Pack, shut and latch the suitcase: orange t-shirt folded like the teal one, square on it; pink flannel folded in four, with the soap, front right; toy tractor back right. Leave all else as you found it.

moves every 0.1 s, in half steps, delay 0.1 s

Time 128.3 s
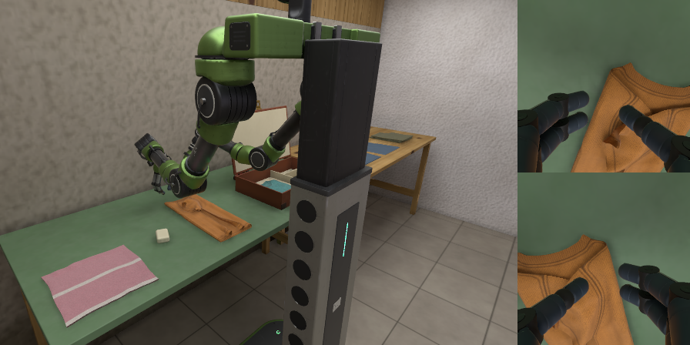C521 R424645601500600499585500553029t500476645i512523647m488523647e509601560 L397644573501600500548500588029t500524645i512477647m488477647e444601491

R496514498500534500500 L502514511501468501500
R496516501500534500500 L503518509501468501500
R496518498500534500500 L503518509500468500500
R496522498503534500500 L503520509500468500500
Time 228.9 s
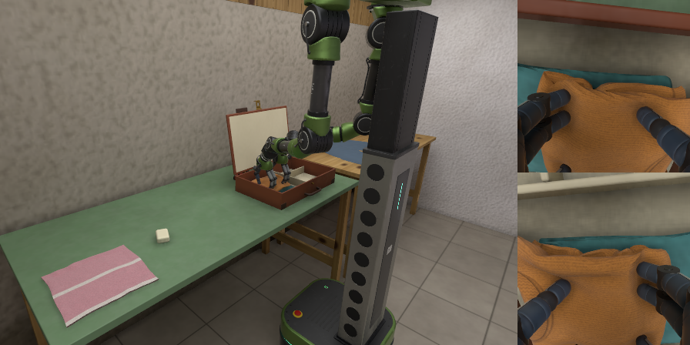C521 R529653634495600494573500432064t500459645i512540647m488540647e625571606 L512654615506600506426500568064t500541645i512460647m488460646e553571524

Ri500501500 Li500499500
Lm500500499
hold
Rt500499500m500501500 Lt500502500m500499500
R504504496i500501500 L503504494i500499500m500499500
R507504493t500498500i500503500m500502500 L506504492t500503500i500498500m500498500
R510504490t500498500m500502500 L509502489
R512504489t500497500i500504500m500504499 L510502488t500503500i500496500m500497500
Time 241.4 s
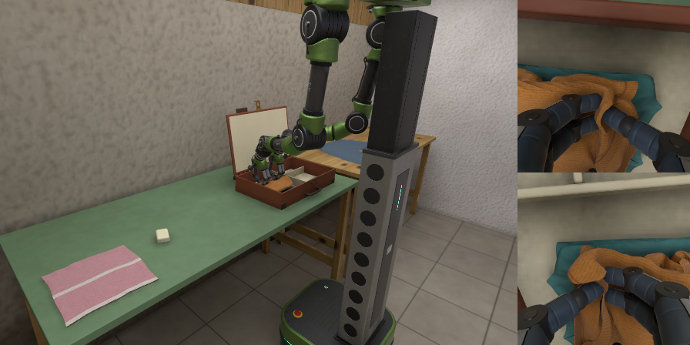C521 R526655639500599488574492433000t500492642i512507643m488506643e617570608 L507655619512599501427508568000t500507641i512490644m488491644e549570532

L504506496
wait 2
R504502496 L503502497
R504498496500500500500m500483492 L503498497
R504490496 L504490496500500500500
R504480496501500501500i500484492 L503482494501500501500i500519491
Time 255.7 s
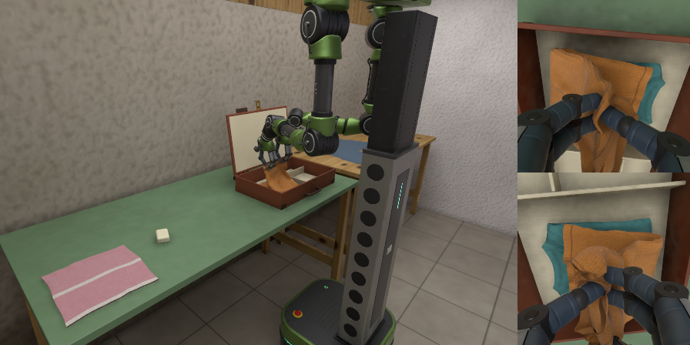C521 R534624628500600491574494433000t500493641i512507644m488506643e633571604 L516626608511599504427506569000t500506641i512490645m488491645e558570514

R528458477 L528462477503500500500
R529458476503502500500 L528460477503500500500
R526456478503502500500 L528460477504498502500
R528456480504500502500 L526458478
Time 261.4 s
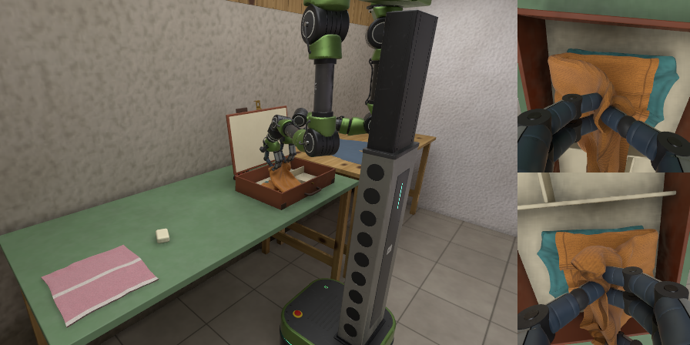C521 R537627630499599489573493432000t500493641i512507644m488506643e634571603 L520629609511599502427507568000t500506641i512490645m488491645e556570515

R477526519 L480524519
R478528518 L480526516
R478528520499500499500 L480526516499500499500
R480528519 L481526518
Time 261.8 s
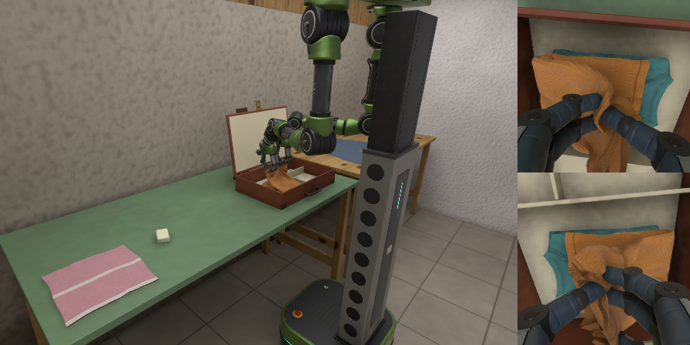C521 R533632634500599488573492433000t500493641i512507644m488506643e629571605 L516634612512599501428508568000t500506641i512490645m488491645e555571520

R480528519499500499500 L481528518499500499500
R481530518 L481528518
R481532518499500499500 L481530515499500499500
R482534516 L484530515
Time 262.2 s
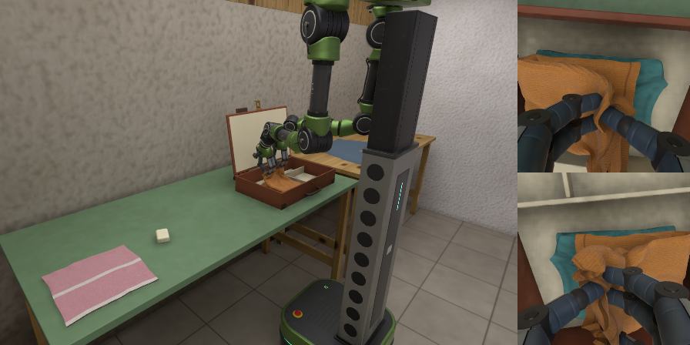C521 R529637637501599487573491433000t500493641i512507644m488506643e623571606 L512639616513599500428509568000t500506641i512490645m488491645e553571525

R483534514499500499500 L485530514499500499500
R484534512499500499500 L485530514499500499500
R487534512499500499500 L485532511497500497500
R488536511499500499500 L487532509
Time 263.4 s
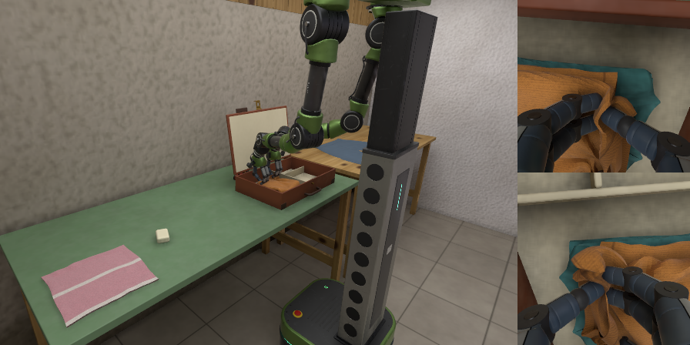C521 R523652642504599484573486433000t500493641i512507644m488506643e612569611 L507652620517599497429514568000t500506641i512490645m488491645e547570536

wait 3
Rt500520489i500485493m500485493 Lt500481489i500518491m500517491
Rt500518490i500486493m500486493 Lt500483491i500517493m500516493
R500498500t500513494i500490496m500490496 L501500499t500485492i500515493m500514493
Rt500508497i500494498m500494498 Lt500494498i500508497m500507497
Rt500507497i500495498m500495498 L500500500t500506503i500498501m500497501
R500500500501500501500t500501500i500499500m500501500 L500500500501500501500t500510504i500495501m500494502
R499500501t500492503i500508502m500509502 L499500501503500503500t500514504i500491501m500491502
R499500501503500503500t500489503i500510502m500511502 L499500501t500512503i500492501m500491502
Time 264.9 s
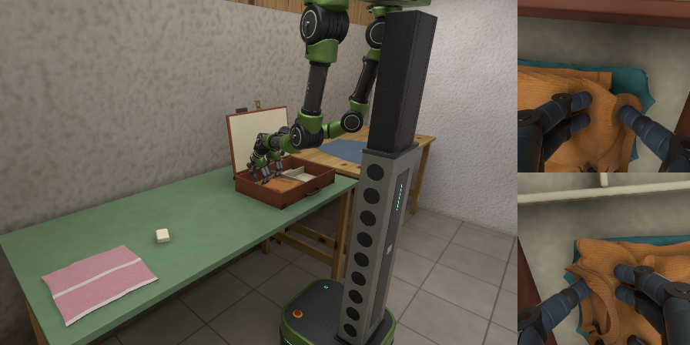C521 R522652643502599486573489433024t500479646i512520647m488520646e612569611 L506653621514599499428511568028t500524646i512480646m488477646e548570535

R496500504504500504500t500496500i500505500m500505500 L494500505504500504500t500502500i500495500m500492500
R494498505504500504500t500497500 L496500504504500504500i500497500
R496498504t500495500i500505500m500505500 L496500504t500505500i500495500m500494500
R496498504504500504500 L497498503504500504500i500497500
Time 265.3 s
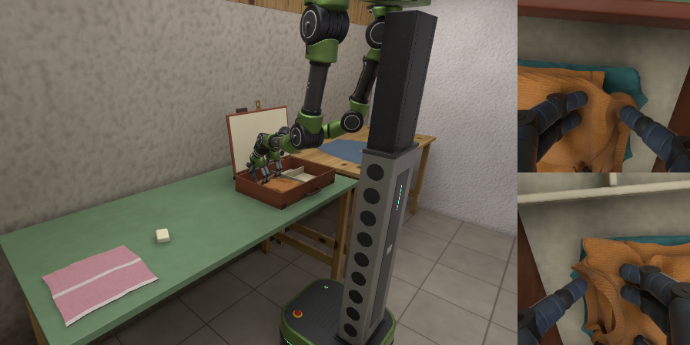C521 R521652644499599488574493433033t500474645i512525647m488524646e612569610 L505653622511599501427507568036t500525646i512475647m488470647e548570535

R497492503504500504500 L499492501504498504500
R500480500505500506500 L499480499505498506500t500501500m500499500
R503462500505500506500 L499462499505498506500m500501500
R504444502505500506500 L497444497507500507500m500503500
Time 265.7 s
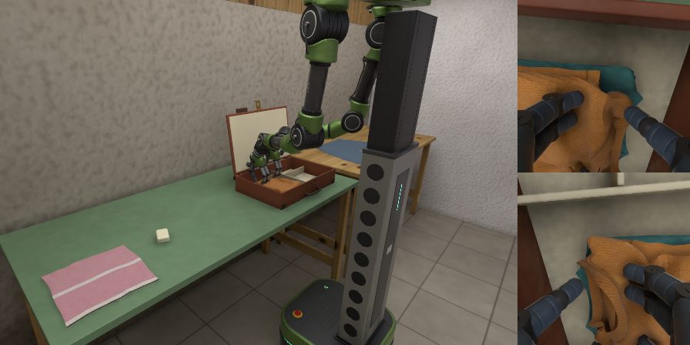C521 R520650645497600491574496433039t500471645i512527647m488527646e614570610 L504651623509600504427504568042t500529646i512473647m488467646e549570533

R508436503504500504500 L497436494m500505500
R510438505501500504500 L496438490504500502500
R518446505500500503500 L495444486504500499500
R524450505497500503500 L494448479
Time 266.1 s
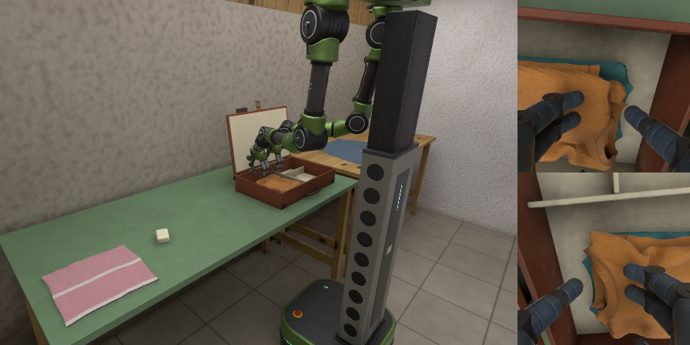C521 R522640645494600493574500433039t500471645i512527647m488527646e619570608 L503640622506600507427500568040t500529646i512473647m488472646e551571529

R531452507497500503500 L493452471503500497500
R539454507497500503500 L489452464503500497500
R545458507497500503500 L490458460503500497500
R546464506497500503500 L489462461503500497500
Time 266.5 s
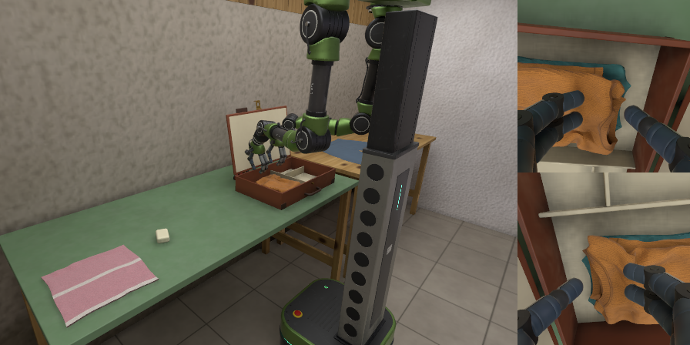C521 R527632647492599491574500433039t500471645i512527647m488527646e625571606 L502632617508599509427500568039t500529646i512473647m488472646e553571524

R541472506 L493472466
R530480505499500501500 L492478474
R518488502 L496488484
L497494491
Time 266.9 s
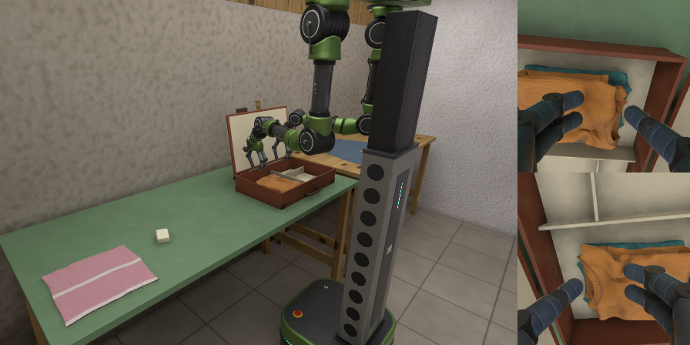C521 R533627648490599490574500432039t500471645i512527647m488527646e630571604 L500627612509599510427500568039t500529646i512473647m488472646e555571521

hold
hold
hold
R503498497 L504498499
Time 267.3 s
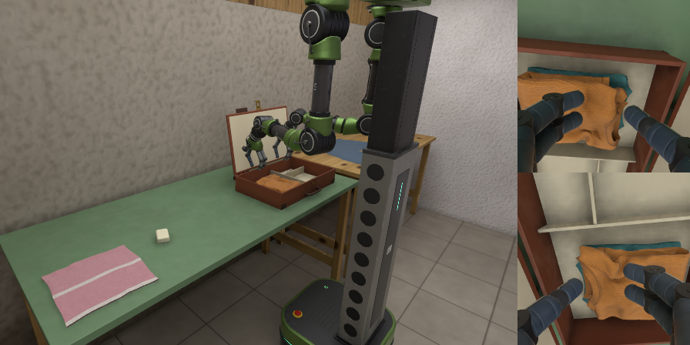C521 R534627648491599490574500432039t500471645i512527647m488527646e630571604 L500627611509599510427500568039t500529646i512473647m488472646e555571521

R504500493 L507500496
R506500489499500499500t500502500i500498500m500499500 L512500495499500499500t500498500i500502500m500501500
R506502486t500507498i500494499m500495499 L513500493t500493498i500505499m500505499
R506500486497500497500t500503500i500498500m500498500 L513500493497500497500t500497500i500502500m500502500
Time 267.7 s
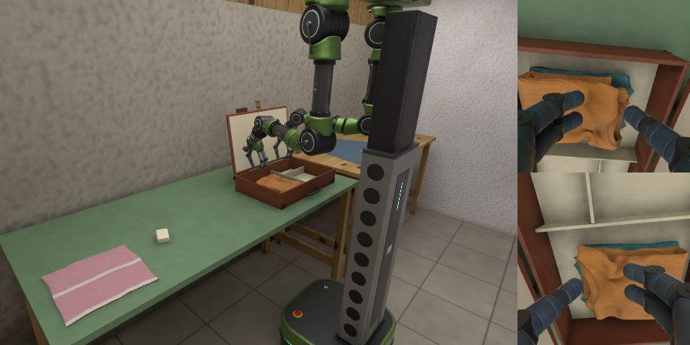C521 R534627647491599489574499432036t500473645i512526646m488526646e631571604 L501627611509599509427501568036t500527645i512474647m488473646e555571520

R506502486t500508498i500494499m500494499 L513502493t500500501i500499500
R506500486t500499501i500500501m500500501 L513502493t500501501i500500501m500500501
R506502486500500497500t500500501i500499500m500499500 L513502493499500499500t500498500i500502500m500502500
R506502486t500497502i500502501m500501501 L514502495t500499500i500501500m500501500
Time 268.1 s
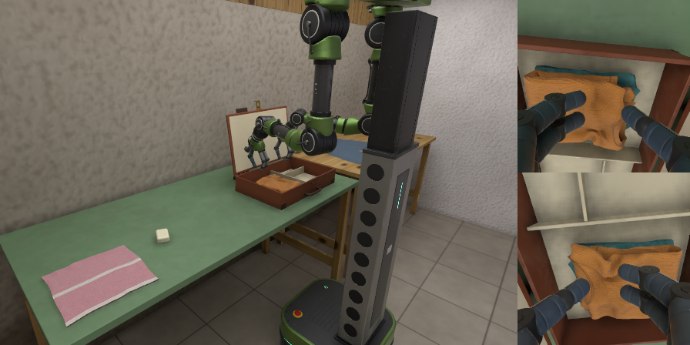C521 R535627644492599489574498432030t500476645i512523647m488524646e631571603 L503628610510599508427502568034t500526646i512475647m488475647e556571520

R506502486497500497500i500501500 L514502495497500497500i500501500m500501500
R506502486t500499500 L514502495
R506502486497500497500 L513502493497502497500
R506502486t500502500i500499500m500499500 L513502493t500499500i500501500m500501500
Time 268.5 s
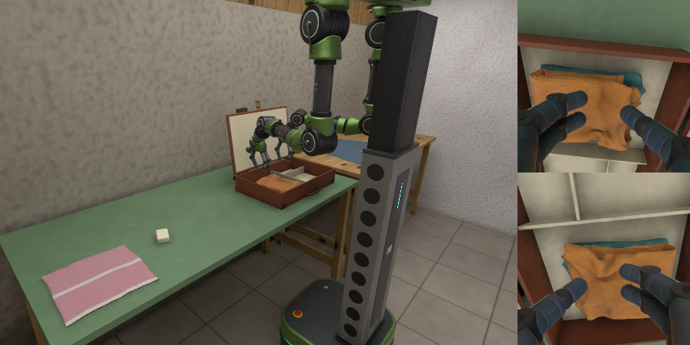C521 R536628642494599487574496432032t500475646i512524647m488524647e632571603 L505628609512599507427504568032t500525646i512476647m488476647e556571519

R506502486t500504499i500498499m500497499 L513502493499502499500t500497499i500502499m500502499
R506504486499500499500t500508498i500495499m500494499 L514502495499500499500t500493498i500505499m500505499
R506504486497500497500t500503499i500498499m500497499 L514502495497500497500t500497499i500502499m500502499
R506504486t500498501i500500501m500500501 L513504493t500495498i500504499m500504499
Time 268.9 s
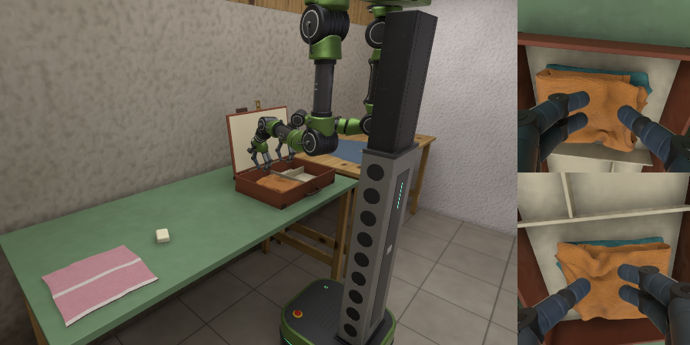C521 R537629640495599486574494433023t500481644i512521646m488520646e633571603 L508629608513599506427506568024t500520644i512479646m488479646e557571518

R506504486497498497500m500502501 L513504493497500497500t500503501i500499501m500499501
R506504486t500499501i500499501m500500501 L513504493t500501501i500500501m500500501
R506504486497500497500t500503499i500498499m500498499 L514504495497500497500t500500501i500501500
R506504486t500501500i500498500m500499500 L514504495t500500501i500501500
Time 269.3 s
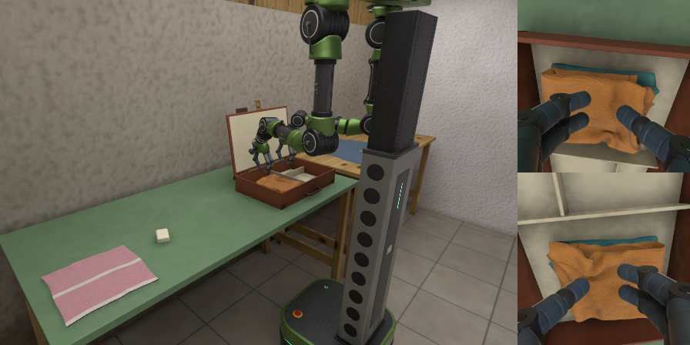C521 R538629638497599485574492433025t500478645i512521647m488521647e633571603 L510630607515599504427508568025t500521645i512479646m488479646e557571517

R508504488499500496500 L513504493497500497500t500497499i500503499m500503499
R508506488 L512504495t500501500i500500501m500501500
R508506488 L512504495
R506506486497500497500t500501500i500499500m500499500 L513506493497502500500t500501500i500499500
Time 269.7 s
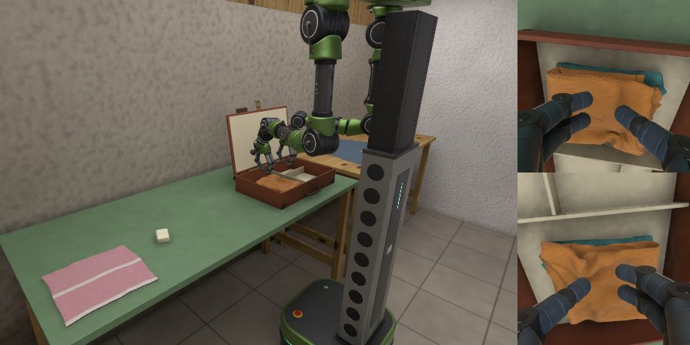C521 R539631636499599484574490433025t500478646i512520647m488521647e634571603 L512630606516599503428510568023t500520645i512480647m488480646e557571517

R506504486t500505499i500496499m500495499 L513506493496502498500t500495499i500504499m500503499
R505504487497500497500t500501500i500499500m500499500 L513506493t500501500i500501499m500500501
R505506487t500501500m500499500 L512506495497500497500t500495499i500506499m500505499
R505506487497500497500 L512506495497500497500t500501500i500500501m500499500
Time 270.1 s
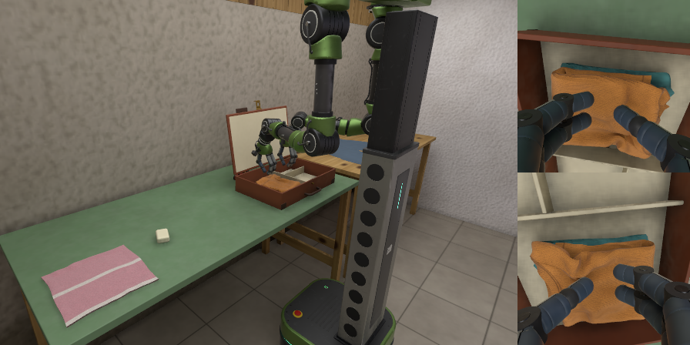C521 R539632633500599483574488433020t500481645i512518647m488518647e634571603 L514632605517599501428512569020t500519645i512483646m488481647e557571516

R505506487t500502500i500498500m500498500 L512506495t500495499i500504499m500504499
R505506487497498497500t500503499i500497499m500497499 L513506496497500497500t500501501i500499500m500500501
R506506489t500501500i500498500m500498500 L513506493t500494498i500505498m500506498
R506506489497500497500t500504499i500497499m500497499 L512506495497500497500t500501500i500500501m500500501
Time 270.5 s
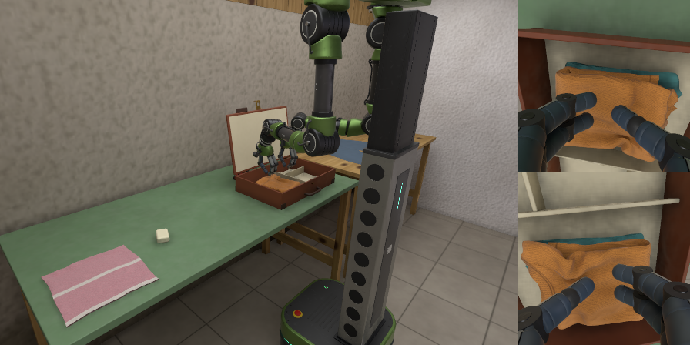C521 R540633631502598482574486434016t500483645i512516646m488516646e634571603 L516633605518598499428514568015t500516644i512485646m488484646e557571516

R506506489t500500501i500500501m500500501 L512506495t500494498i500505499m500505498
R505506487497500497500 L512508495497500497500t500502502i500499501m500499501
R505508487t500501500i500499500m500499500 L512508495t500495499i500504499m500504499
R506508489499498496500t500507497i500494498m500494498 L512508495497502497500t500502501i500500501m500500501
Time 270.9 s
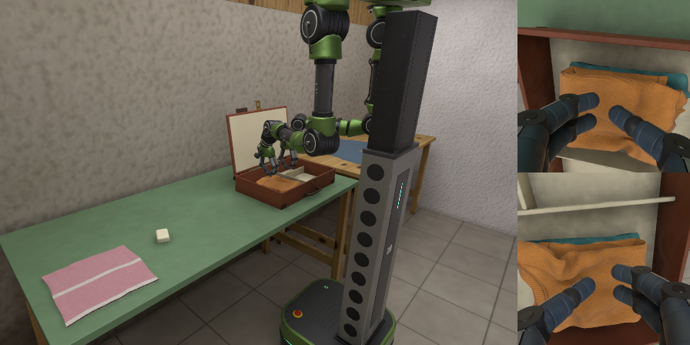C521 R541634630504598480574484434016t500483646i512516647m488516647e634571603 L517634604520598498429516568011t500514644i512487646m488486646e557570516

R506508489t500504499i500497499m500497499 L512506495t500494497i500506498m500506498
R506508489497500497500t500506498i500495498m500495498 L512506495497500497500t500503502i500498501m500498501
R506508489t500497502i500501501m500501501 L512508495i500499501m500499501
R506508489497500497500t500498501i500500501m500500501 L512508495496500498500t500503502i500498501m500498501
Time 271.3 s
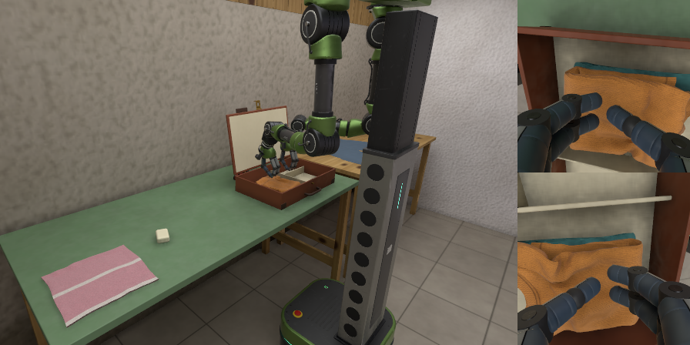C521 R542636628506598479573482435005t500489644i512511645m488512645e634571603 L519636603521598496429518568009t500514645i512488646m488487646e557570516

R506508489t500503499i500497500m500497500 L510508496t500494498i500505499m500505499
R505508487497500497500t500502500i500499500m500499500 L510508496497502497500t500497499i500502499m500502499
R506510489497500497500t500506498i500496498m500496498 L510510496497500497500t500493497i500506498m500506498
R505510490t500499502i500500501m500500501 L512510495497500497500t500501502i500499501m500500501
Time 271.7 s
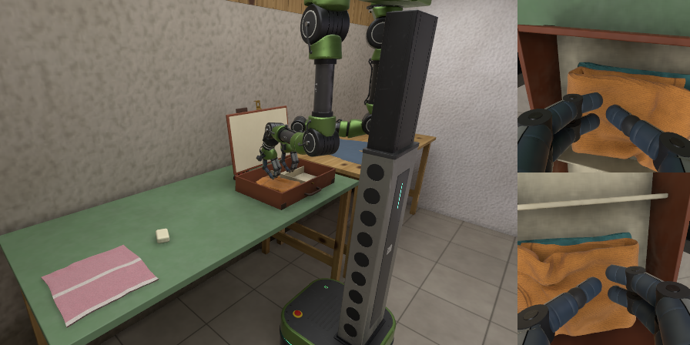C521 R543637626507597478573480435003t500490644i512510646m488510646e634571603 L521637603523597494430520568003t500510644i512491645m488490645e557571516

R505510490499500496500t500499500i500499500m500499500 L512508495497500497500t500501501i500500501m500500501
R505508490t500498501i500501501m500501501 L510508496t500503502i500498501m500498501
R505508490497500497500t500499501 L510510496497500497500t500501501i500499501m500499501
R505510490497500497500 L510510496
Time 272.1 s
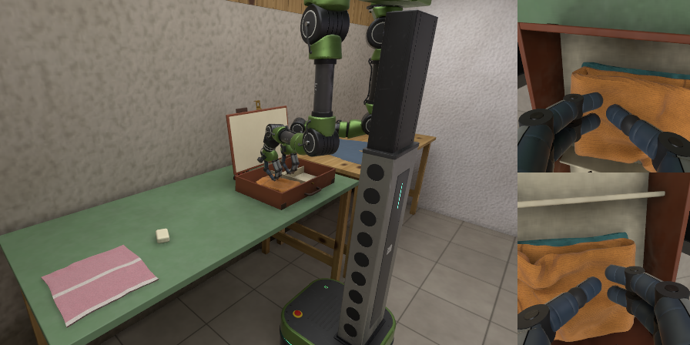C521 R543639624509597477573478435004t500489645i512510646m488510646e634571603 L522639602524597493430522568005t500512645i512490646m488490646e557571516

R505510490497498497500t500504500i500496500m500496500 L510510496497502497500t500496500i500504500m500504500
R505510490497498497500t500505500 L510510496497502497500t500495500i500505500m500505500
R505510490497500497500t500505500i500496500m500496500 L510510496496502498500t500495500i500505500m500505500
R505510490497500497500t500501500i500499500m500499500 L509510495496500498500t500498499i500501499m500501499
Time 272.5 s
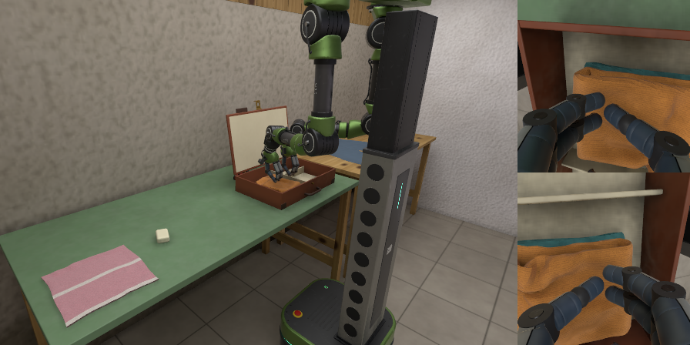C521 R544641623511596475573475436000t500493645i512507646m488507646e633571604 L524641601526596491431525568000t500508646i512494647m488493647e557571516

R506510492499500496500t500509495i500493497m500493497 L509510495496500498500t500490495i500508496m500508496
R504510493t500516491i500487494m500487494 L509510495497500497500t500483490i500514493m500514493
R504512493497500497500t500524485i500480490m500480490 L509510497497500497500t500475485i500520490m500520490
R503512492497500497500t500522486i500482490m500482490 L509512497497500497500t500483490i500514493m500514493
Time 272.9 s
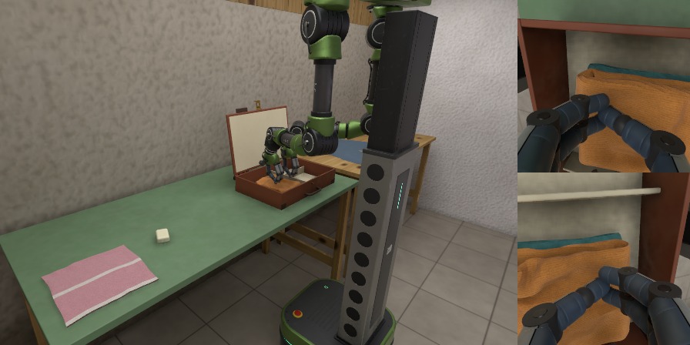C521 R545643622513596474572473436000t500498642i512503645m488503645e632571604 L525643601527596489431527568000t500502642i512498645m488498644e556571517

R503512492497500497500t500515491i500487494m500487494 L507512499497500497500t500490495i500509496m500508496
R502512493499500496500t500508496i500493497m500493497 L507512496497500497500t500498499i500503499m500502499
R503512494t500502499i500498499m500498499 L506512497497500497500t500503501i500498501m500498501
R503512494497498497500t500496502i500503501m500503501 L506512497496500498500t500503501m500498501
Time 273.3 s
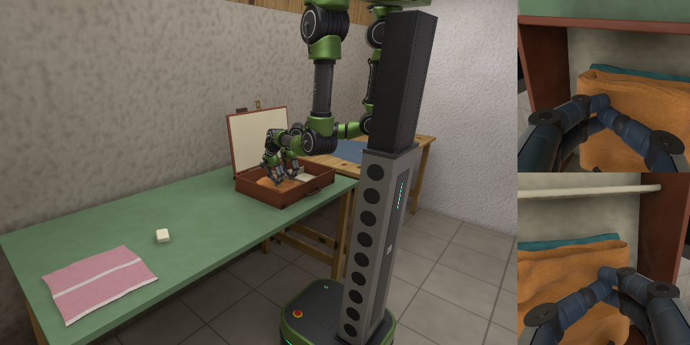C521 R545645621516595473571470437000t500498643i512503645m488503645e631571604 L526645600529595487432530567000t500503643i512497645m488497645e556571518

R506512495497498497500t500497501 L506512497
R503512494497500497500 L506512497496500498500
R503512494497500497500 L506512497
R503512494 L506512497497502497500t500492496i500507497m500506497
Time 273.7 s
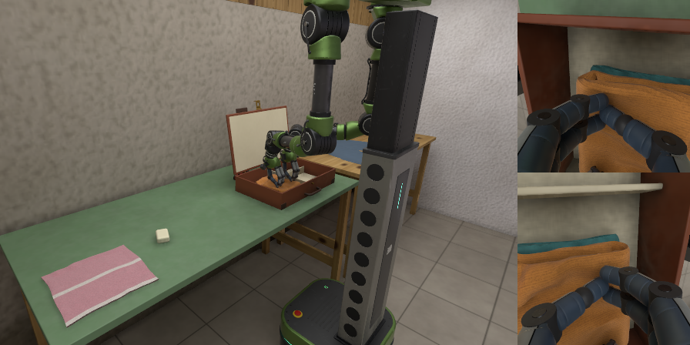C521 R545648620517594472571468438000t500496643i512505646m488505646e630571604 L527648600530594485432532566000t500505644i512496646m488496645e555571519

R503512497500500497500 L506514497t500481489i500515492m500515492
R503512497500500497500t500508496i500493497m500494497 L503514497499500499500t500474482i500522487m500521488
R501514499t500518489i500485492m500485492 L503514497t500476484
R503514497t500525483i500478488m500478488 L501512499
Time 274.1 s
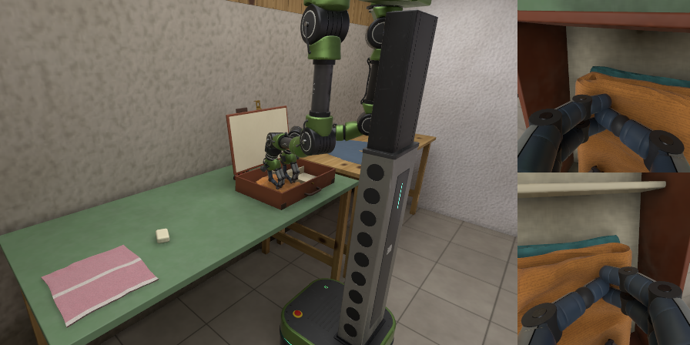C521 R546650619519594471571466438000t500498642i512503645m488503645e629571605 L528650600531594483433534566000t500499640i512500644m488500644e555571520

R501514499i500480488 L501512499500500500500t500480487
R503512497t500521486i500481489 L501512499
R503512497 L503514497
R503512497 L503512497
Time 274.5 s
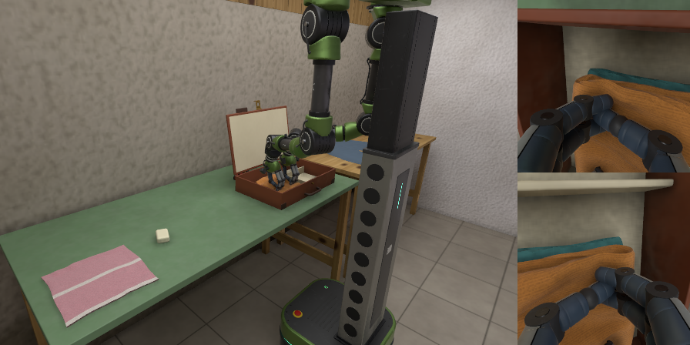C521 R546653619519594471571466438000t500502640i512500644m488500644e628571605 L528653600531594483433534566000t500498641i512500644m488500644e555571521

R504514496 L504512496t500480486i500518489
R506510495 L506510495
R509506492 L509506492
R510502490 L510502490
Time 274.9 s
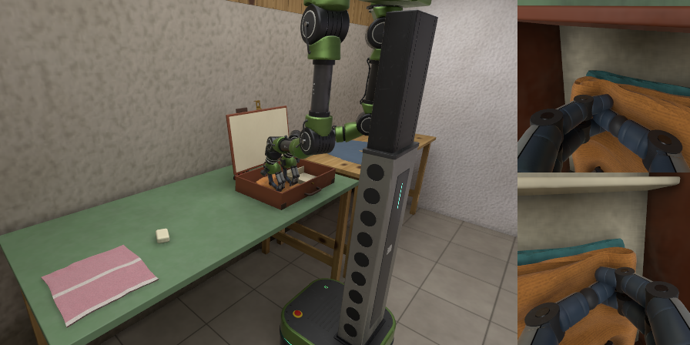C521 R546654619519594471571466438000t500502640i512500644m488500644e629571605 L528654599531594483433534566000t500498641i512500644m488500644e555571520

R512502489 L512500489
R512500489 L513502488
R513500488m500483490 L513502488i500518490
R513500488 L513500488
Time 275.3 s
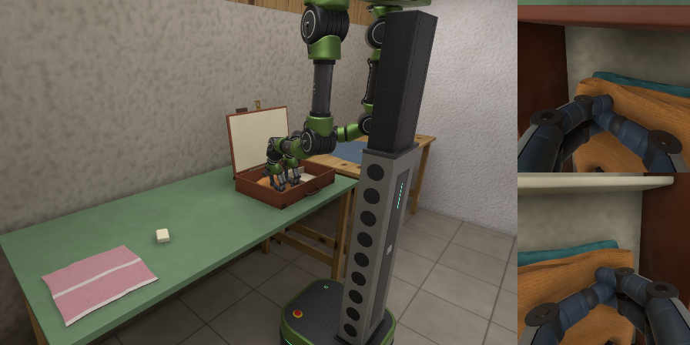C521 R548655617519594471571466438000t500502640i512500644m488500644e631571604 L530655597531594483433534566000t500498641i512501644m488500644e555571518

R513500488 L512500489
R512500489 L512500489
R512500489 L512500489
R512500489 L513500488
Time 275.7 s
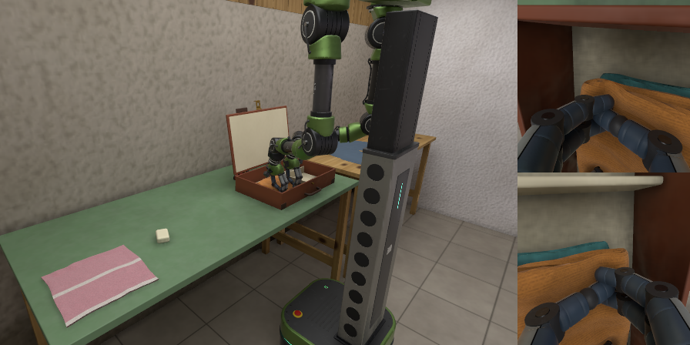C521 R550655615519594471571466438000t500502640i512500644m488500644e633571604 L532655596531594483433534566000t500498641i512501644m488500644e556571516

R512500489 L513500488
hold
hold
hold
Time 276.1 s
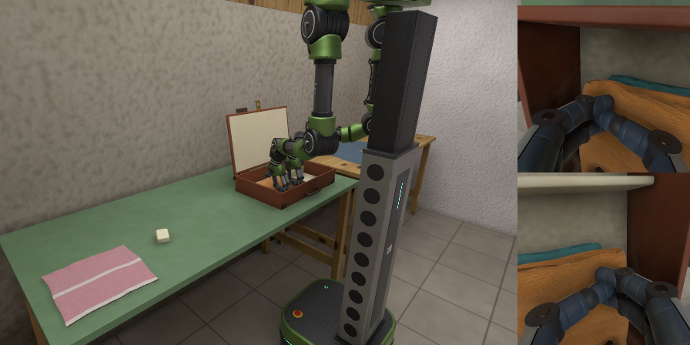C521 R551655614519594471571466438000t500502640i512500644m488500644e634571604 L533655594531594483433534566000t500498641i512501643m488500644e557570515

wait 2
R501494499 L501494499
R501486499 L500488500501500501500
R501474501503500503500 L499474501503500503500
R500462506504500504500i500483490 L496462501504500504500t500481487i500517490
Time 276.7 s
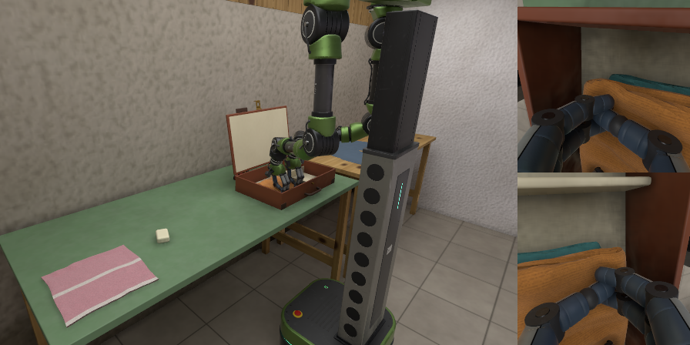C521 R551653614519594471571467438000t500502640i512500644m488500644e635571604 L533653595530594484433533566000t500498641i512501644m488500644e557570514

R498450510507500507500t500513493i500489494m500489494 L491452503504500507500t500487492i500511494m500512494
R495444515508500509500t500498501i500501500m500501500 L487448504507500510500t500501501i500499500m500500499
R495444521508500509500t500487505i500510503m500511503 L479446506508500512500t500513504i500488502m500490502
R491446528510502510500m500509502 L471444507508498512500t500512504i500490502m500491502
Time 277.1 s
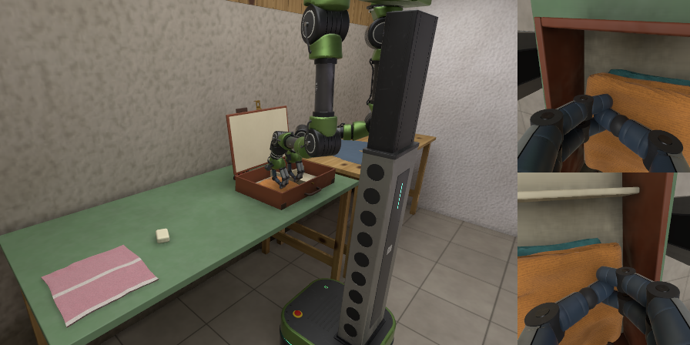C521 R550644617514596476572473436000t500499642i512504645m488503645e639570603 L531644596525596488431527567000t500501642i512498645m488497644e558570511

R489448535511502509500t500484504i500512502m500512502 L463446507508498512500t500515504i500488502m500489502
R489450541511502509500t500493502i500506501m500505501 L460450507508498512500t500509503i500493502m500494502
R490454542511500509500t500492500i500507500m500507500 L459454508508500512500t500508501i500492501m500492501
R490456542511500509500t500496500i500504500m500504500 L456456508508500512500t500504500i500496500m500496500
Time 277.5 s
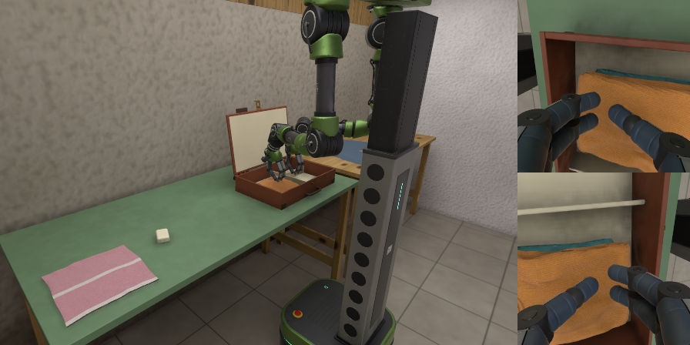C521 R548635624509598481573481434011t500485646i512513647m488513647e640570602 L524635597519598493429519568011t500515646i512487647m488487647e559570510

R490460542514500509500t500494500i500506500m500507500 L456460508508500514500t500506500i500493500m500493500
R490464542515502508500i500504500m500504500 L457462507507498516500t500503500i500497500m500497500
R493466542517500506500t500494500i500506500m500506500 L457466504505500517500t500506500i500494500m500494500
R494470544517500506500t500496500i500504500m500504500 L457470504505500517500t500503500i500497500m500497500
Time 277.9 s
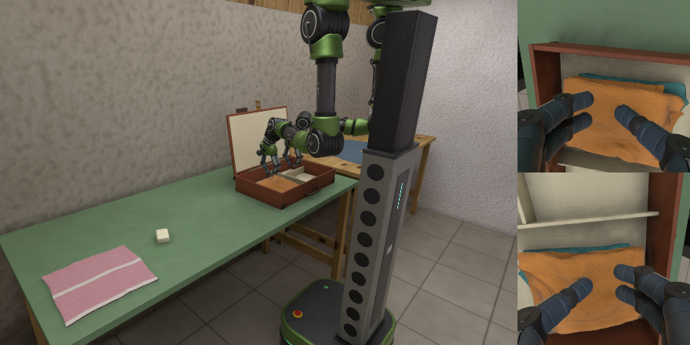C521 R546629631504599490573490433023t500479646i512519647m488519647e640570602 L516629599510599497428510568022t500520646i512481647m488481647e560570510

R494472541515500505500t500495500i500505500m500505500 L459474503504500516500t500505500i500494500m500494500
R494478535513500505500i500504500m500504500 L463478502504500513500i500496500m500497500
R496484528511500503500t500497500 L473484500504500510500t500504500i500496500m500496500
R498490518 L483490499t500502500m500498500
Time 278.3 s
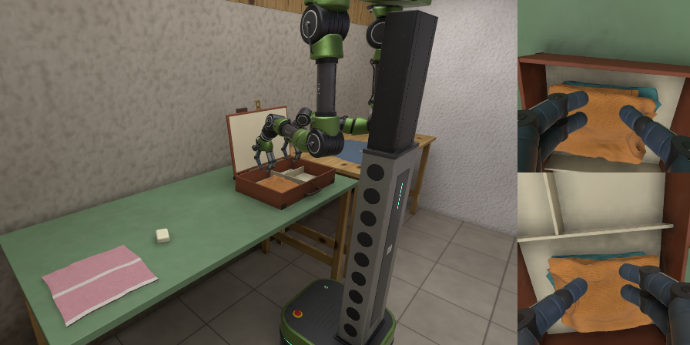C521 R545625638501600498574498432033t500474646i512524647m488524647e639570601 L509625599502600499427502568032t500525646i512476647m488476647e560570511

R500494508504500502500 L493496498501500504500
hold
hold
L501498499
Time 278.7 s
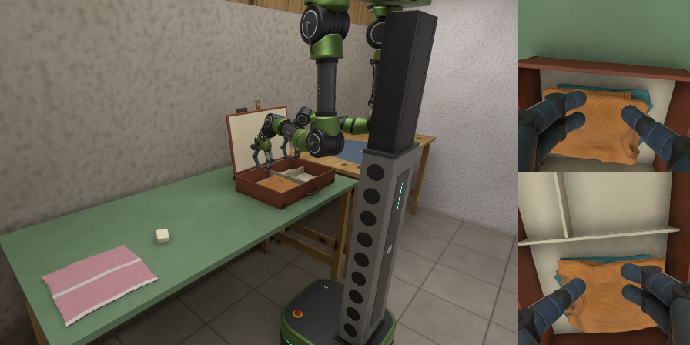C521 R544624640500600499574499432034t500474646i512525647m488525647e639570601 L507625599500600500427501568034t500526646i512475647m488475647e560570511

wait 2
B500503500
B499507500
B498513500
B498518500
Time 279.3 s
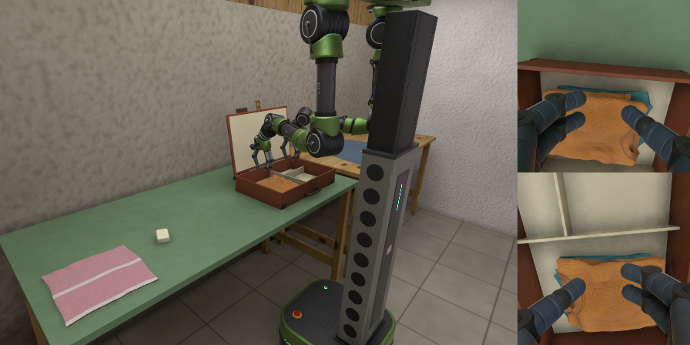C521 R543625638500600499574499432034t500474646i512525647m488525647e638570599 L506624598500600499427501568034t500526646i512475647m488475647e558570509

R500498494 B497523500
B496527501
R500500497 B496532501
B496537501
